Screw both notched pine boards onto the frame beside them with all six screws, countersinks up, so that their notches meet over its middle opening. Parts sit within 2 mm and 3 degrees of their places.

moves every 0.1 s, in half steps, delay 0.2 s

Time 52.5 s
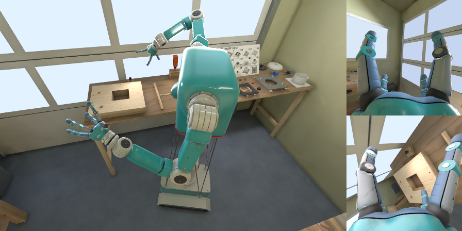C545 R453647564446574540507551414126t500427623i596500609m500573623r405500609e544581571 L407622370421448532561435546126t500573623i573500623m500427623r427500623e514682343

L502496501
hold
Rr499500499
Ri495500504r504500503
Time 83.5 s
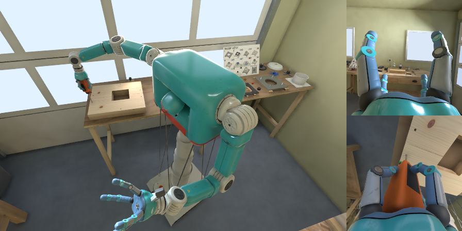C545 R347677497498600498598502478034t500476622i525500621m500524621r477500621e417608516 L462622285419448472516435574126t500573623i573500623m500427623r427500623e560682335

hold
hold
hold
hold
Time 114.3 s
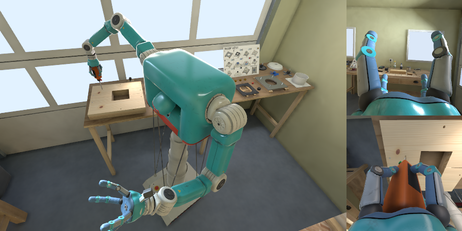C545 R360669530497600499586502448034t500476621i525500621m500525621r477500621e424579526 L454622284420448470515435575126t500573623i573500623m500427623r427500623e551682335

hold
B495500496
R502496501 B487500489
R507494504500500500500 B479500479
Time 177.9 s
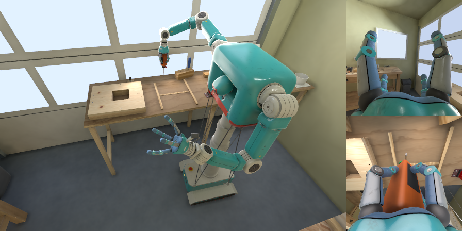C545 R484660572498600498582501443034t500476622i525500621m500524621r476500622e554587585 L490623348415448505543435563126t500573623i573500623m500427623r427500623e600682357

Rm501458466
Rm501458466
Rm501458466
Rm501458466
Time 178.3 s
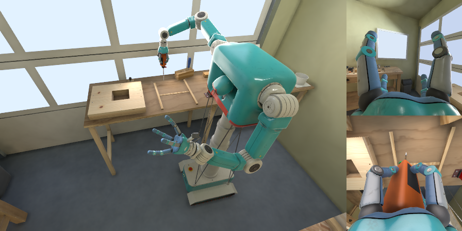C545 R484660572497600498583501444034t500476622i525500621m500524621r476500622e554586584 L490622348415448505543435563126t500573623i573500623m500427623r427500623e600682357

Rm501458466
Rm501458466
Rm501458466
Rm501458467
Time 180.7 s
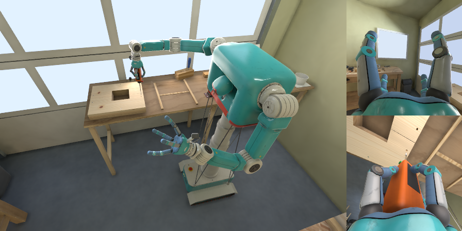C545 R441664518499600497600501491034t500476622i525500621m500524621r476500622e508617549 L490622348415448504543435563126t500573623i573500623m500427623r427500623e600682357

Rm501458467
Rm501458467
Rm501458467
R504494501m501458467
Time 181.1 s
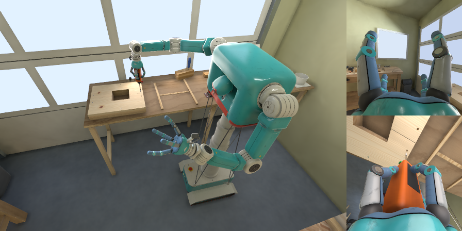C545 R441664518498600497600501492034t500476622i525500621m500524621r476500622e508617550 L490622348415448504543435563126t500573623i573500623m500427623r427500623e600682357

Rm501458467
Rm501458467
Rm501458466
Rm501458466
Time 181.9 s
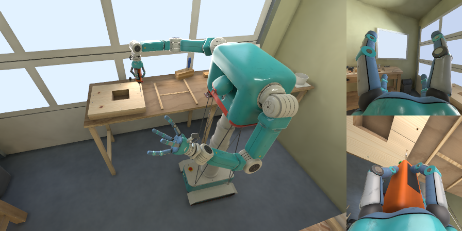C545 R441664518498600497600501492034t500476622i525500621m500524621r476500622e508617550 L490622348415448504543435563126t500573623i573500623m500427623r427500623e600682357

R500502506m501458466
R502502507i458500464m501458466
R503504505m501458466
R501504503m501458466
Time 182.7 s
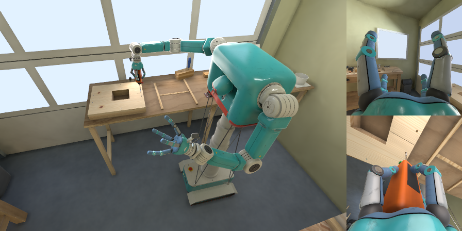C545 R440668520499600497600501492034t500476622i525500621m500524621r476500622e509619550 L490622348415448504543435563126t500573623i573500623m500427623r427500623e600682357

R502506501m501458466
R502504501m501458466
R504504499m501458466
R504506499m501458466
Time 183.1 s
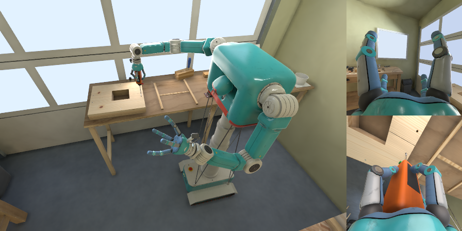C545 R440670520498600497600501492034t500476622i525500621m500524621r476500622e509620550 L490622348415448504543435563126t500573623i573500623m500427623r427500623e600682357

R502506501m501458466
R502506501m501458466
R502510501m501458466
Ri458500465m501458466
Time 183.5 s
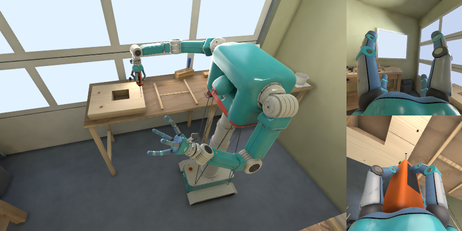C545 R440672520498600497600501492034t500476622i525500621m500524621r476500622e509620550 L490622348415448504543435563126t500573623i573500623m500427623r427500623e600682357

R501510503m501458466
Rm501458466
Rm501458466
Rm501458466
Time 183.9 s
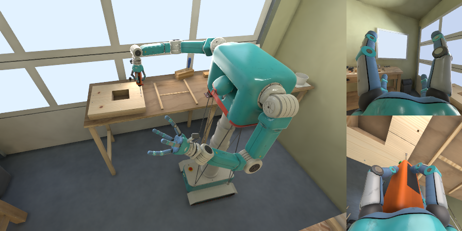C545 R440672520498600497600502492034t500476622i525500621m500524621r476500622e509621550 L490622348415448504543435563126t500573623i573500623m500427623r427500623e600682358

R504510501m501458466
R504514501m501458466
R502516501m501458466
R501518503m501458466
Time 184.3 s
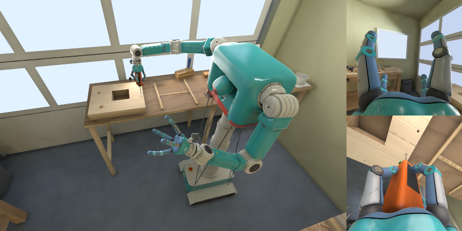C545 R440672520498600497600502492034t500476622i525500621m500524621r476500622e509621550 L490622348415448504543435563126t500573623i573500623m500427623r427500623e600682358

R503520503m501458466
R503520503m501458467
R503522503m501459467
Rm501459467
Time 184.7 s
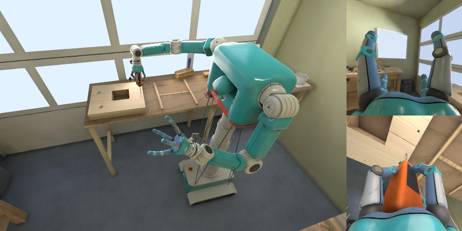C545 R440673520497600497600502492034t500476622i524500620m500524621r476500622e509621550 L490622348415448504543435563126t500573623i573500623m500427623r427500623e600682358

Rm501459467
Rm501459467
Rm501459467
Rm501459467
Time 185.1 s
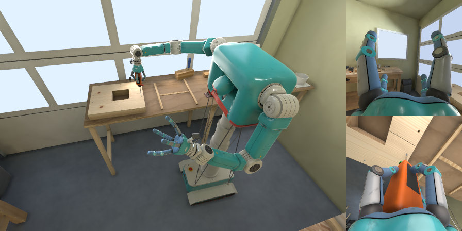C545 R440673520497600497600502492034t500476622i524500620m500524621r476500622e509621549 L491622348415448504543435563126t500573623i573500623m500427623r427500623e600682358

Rm501459467
Rm501459467
R504520501m501459467
R504526501t500530482m501459467
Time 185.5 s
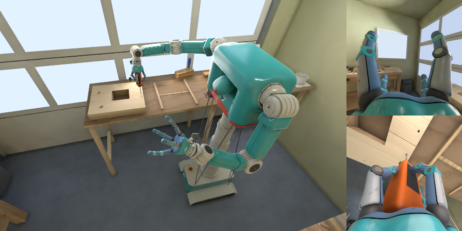C545 R440673520497600497600502492034t500476622i524500620m500524621r476500622e509621549 L490622348415448504543435563126t500573623i573500623m500427623r427500623e600682358

R504530501m501459467
R503534503t500531480i459500471m500459470r541500468
R503536505501502496500
R503538505
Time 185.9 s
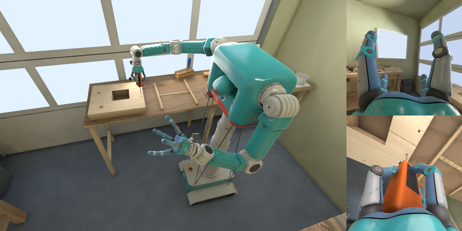C545 R440674519497600497600503492034t500476622i524500620m500524621r476500622e509621549 L491622348415448504543435563126t500573623i573500623m500427623r427500623e600682357

R503538503
R505538504
R505538506
R505540506
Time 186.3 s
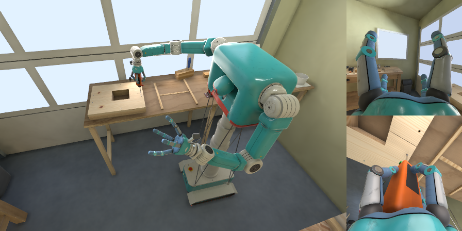C545 R440674519497600497600503492034t500476621i525500620m500524620r476500621e509621549 L491622348415448504543435563126t500573623i573500623m500427623r427500623e600682358

hold
hold
R503540505
hold
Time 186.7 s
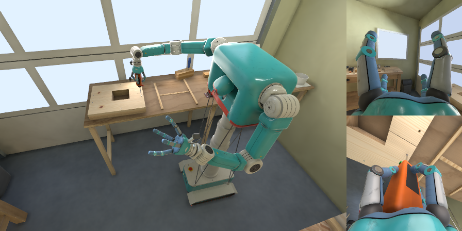C545 R440675519497600497600503493034t500476621i525500620m500524620r476500621e509622549 L491622348415448504543435563126t500573623i573500623m500427623r427500623e600682358

R505540506
R505540506
R505540506
hold
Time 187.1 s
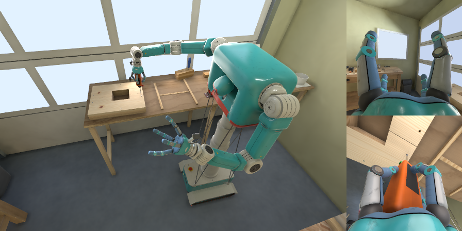C545 R440675519497600497600503493034t500476621i525500620m500524620r476500621e508622549 L491622348415448504543435563126t500573623i573500623m500427623r427500623e600682358

R505540506
R505540506
R505540506
R505540506
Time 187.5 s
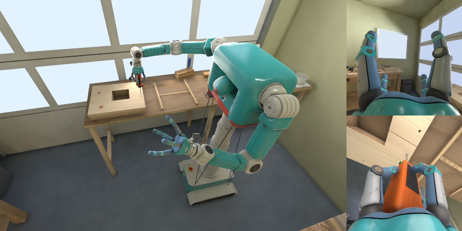C545 R440675519497600497600503493034t500476621i525500620m500524620r476500621e509622549 L491622348415448504543435563126t500573623i573500623m500427623r427500623e600682358

R505542506
hold
hold
hold
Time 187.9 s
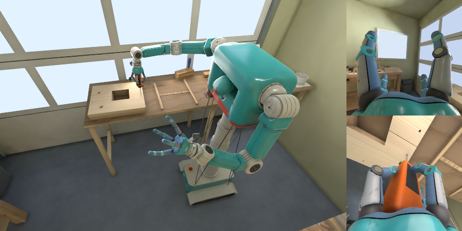C545 R440676519497600497600503493034t500476621i525500620m500524620r476500621e509622549 L491622348415448504543435563126t500573623i573500623m500427623r427500623e600682357

R505540506
R505542506
hold
hold
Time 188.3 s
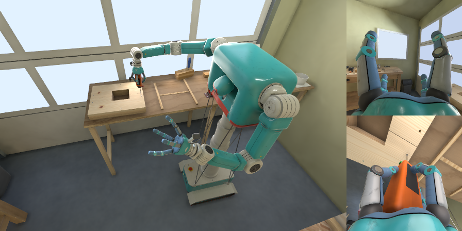C545 R440676519497600497600503493034t500476621i525500620m500524620r476500621e509622549 L491622348415448504543435563126t500573623i573500623m500427623r427500623e600682357

hold
R505542506
hold
hold
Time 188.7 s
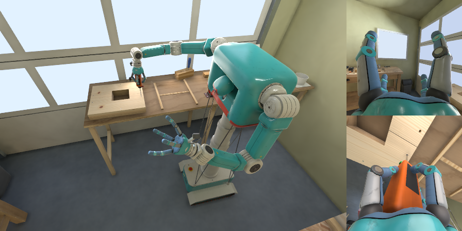C545 R440676519497600497600503493034t500476621i525500620m500524620r476500621e509622548 L491622348415448504543435563126t500573623i573500623m500427623r427500623e600682357

hold
R505542506
hold
hold
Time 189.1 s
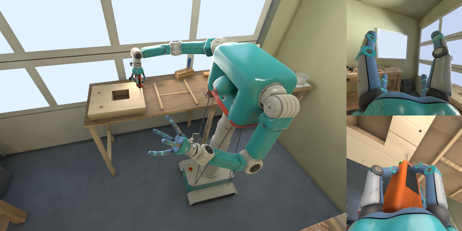C545 R440677519497600497600503493034t500476621i525500620m500524620r476500621e509623548 L491622348415448504543435563126t500573623i573500623m500427623r427500623e600682357

hold
R504542508
hold
hold
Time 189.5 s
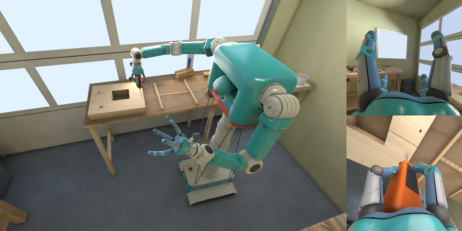C545 R440677519497600497600503493034t500476621i525500620m500524620r476500621e509623548 L491622348415448504543435563126t500573623i573500623m500427623r427500623e600682357

hold
R505542506
hold
hold
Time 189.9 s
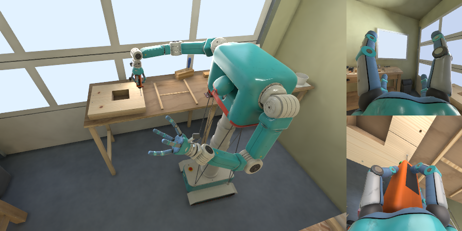C545 R440677519497600497600503494034t500476621i525500620m500524620r476500621e508623548 L491622348415448504543435563126t500573623i573500623m500427623r427500623e600682357

hold
R505542506
hold
hold
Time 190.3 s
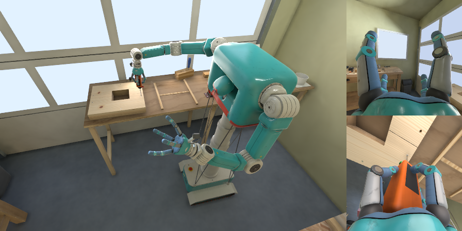C545 R440677519497600497600503494034t500476621i525500620m500524620r476500621e508623548 L491622348415448504543435563126t500573623i573500623m500427623r427500623e600682357

R505524506
R505504506501504498500
R506478508
R511454512
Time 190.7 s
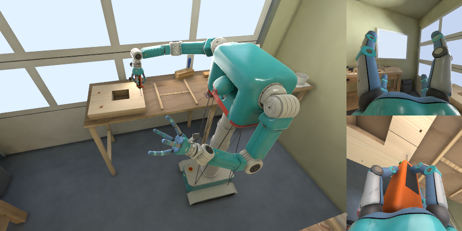C545 R440677519497600497600502494034t500476621i525500620m500524621r476500622e508623548 L491622348415448504543435563126t500573623i573500623m500427623r427500623e600682357

R524448530499508502500i458500469m500459469
R542464555499514502500
R554484575498518499500
R559492581498520499500
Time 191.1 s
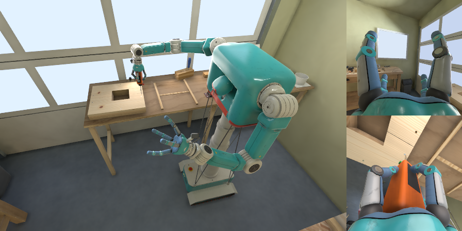C545 R442671522497600498600502491035t500476622i525500621m500525621r477500622e511619553 L490622348415448504543435563126t500573623i573500623m500427623r427500623e600682357

R561494580501522498500
R563494574501522498500
R566494577500522500500
R566496577500522500500
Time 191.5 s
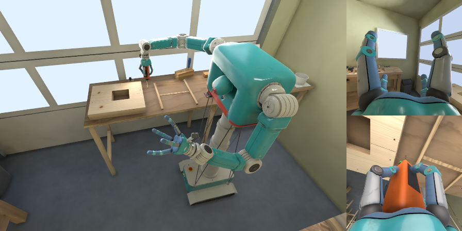C545 R454669539497600498597502477035t500476622i525500621m500525621r477500622e523616569 L490622348415448504543435563126t500573623i573500623m500427623r427500623e600682357

R569496576500522500500
R568494571500522500500
R567494573500524500500
R564496572500524500500
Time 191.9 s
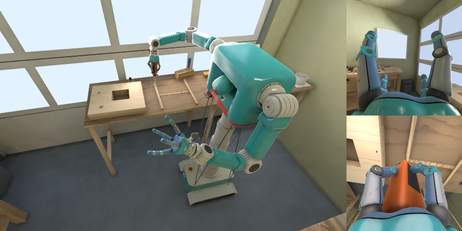C545 R468669556497600498592502460034t500476622i525500621m500525621r477500622e539608581 L490622348415448504543435563126t500573623i573500623m500427623r427500623e600682357

R551496558501520498500
R537494543501514498500
R520494523500508500500
hold
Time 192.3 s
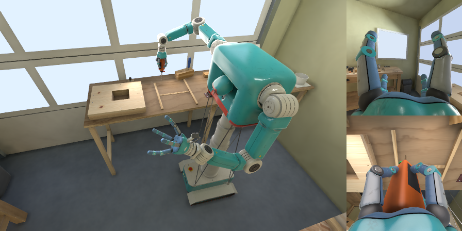C545 R482669571497600499584502445034t500476622i525500621m500525621r477500622e552594585 L490622348415448504543435563126t500573623i573500623m500427623r427500623e600682358

Ri458500467m500458468
hold
hold
hold
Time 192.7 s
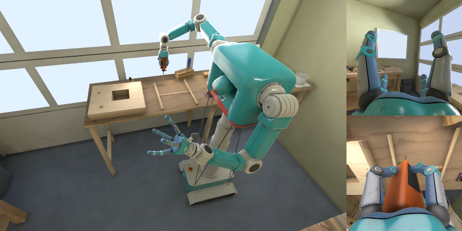C545 R484669574497600499582502442034t500476622i525500621m500525621r477500622e553590585 L490622348415448504543435563126t500573623i573500623m500427623r427500623e600682357

R502498501
hold
hold
hold
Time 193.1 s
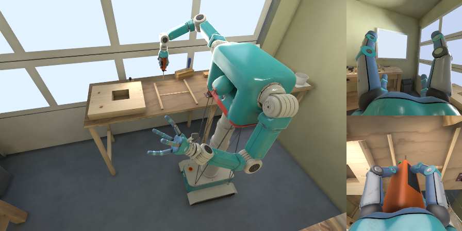C545 R484669574497600499582502442034t500476622i525500621m500525621r477500622e553590585 L490622348415448504543435563126t500573623i573500623m500427623r427500623e600682357

B497500496
B489500483
B478501464
R513494504 L511492504 B469501447
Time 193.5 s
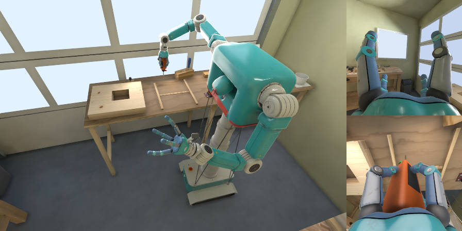C545 R484670574497600499582502442034t500476622i525500621m500525621r477500622e554590585 L490623348415448504543435563126t500573623i573500623m500427623r427500623e600682358

L511492504 B463500438
R504494499 B462498432
R498496499 L496500501 B465498429
B471498433
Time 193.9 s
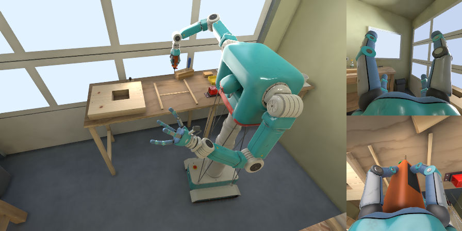C545 R513669588497600499575502434034t500476622i525500621m500525621r477500622e583590590 L494622362416448514550435558126t500573623i573500623m500427623r427500623e603682359

B481497448
B492496466
R492498500 L494500500
R490498499 L494500498
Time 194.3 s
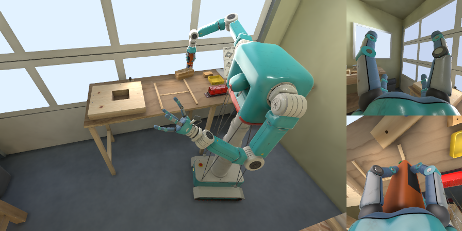C545 R546669600496600500565502424034t500476621i525500621m500525621r477500622e614590594 L496622380418448525557435550126t500573623i573500623m500427623r427500623e603682362

R497494495 L504498493
hold
hold
hold
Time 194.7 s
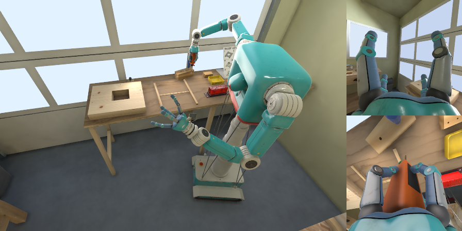C545 R549670603497600500563502422034t500476622i525500621m500525621r477500622e619591594 L493623384419448528558435549126t500573623i573500623m500427623r427500623e601682362

hold
hold
hold
R521494513500506500500 B500500500
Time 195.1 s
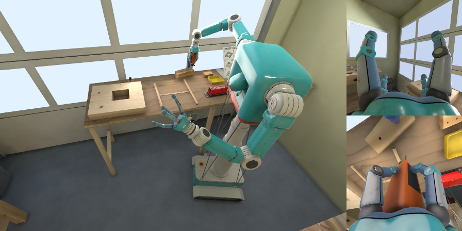C545 R549670603497600500563502422034t500476622i525500621m500525621r477500622e619591594 L493622384419448528558435549126t500573623i573500623m500427623r427500623e602682362

R540496527500512500500
R563496538500518500500t500530481m501458468r540500470
R577494549500524500500
R582494555500526500500
